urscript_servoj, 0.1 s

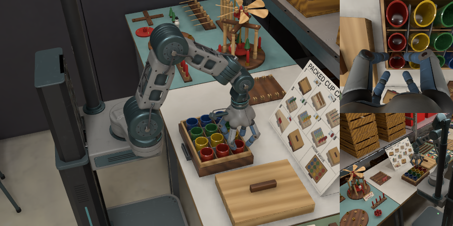R joints 78 -79 16 120 0 44 -45, 426 -154 103, 0 0 -100, 69 72 0, 58, tips 0 -39 158, 39 0 158, 0 38 158, -38 0 157. Torso joints 590. Base. Camera -5 -1197 1142, 14 77 -63, 97 -24 -7
servoj([1.3538, -1.3765, 0.2707, 2.0963, -0.0028, 0.7757, -0.7814])
rq_move(162)
set_thumb([0.000, -0.039, 0.158])
set_index([0.039, 0.000, 0.158])
set_middle([0.000, 0.038, 0.158])
set_ring([-0.038, 0.000, 0.157])
set_torso([0.590])
set_base([0.000, 0.000, 0.0000])

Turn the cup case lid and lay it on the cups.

servoj([1.3718, -1.3234, 0.2537, 2.0558, -0.0030, 0.8325, -0.8511])
rq_move(181)
set_thumb([0.000, -0.034, 0.157])
set_index([0.033, 0.000, 0.156])
set_middle([0.000, 0.033, 0.156])
set_ring([-0.033, 0.000, 0.156])
set_base([0.000, 0.000, -0.0001])
